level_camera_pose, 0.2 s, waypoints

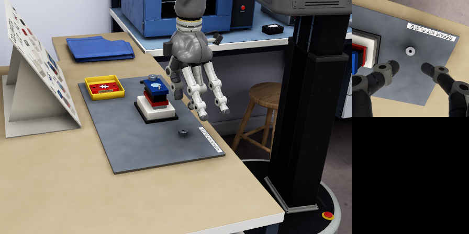R 41 500 1053, 0 100 0, 53 0 -85, 37, tips 0 -31 176, 30 122 159, 0 29 178, -30 122 159. Camera 1458, 2 47 88, 100 -3 0
R510625513500600500553500415037t500500500i500500500m500500500r500500500

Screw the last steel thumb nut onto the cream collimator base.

R510630513500600499581499441036i500503497r500504497
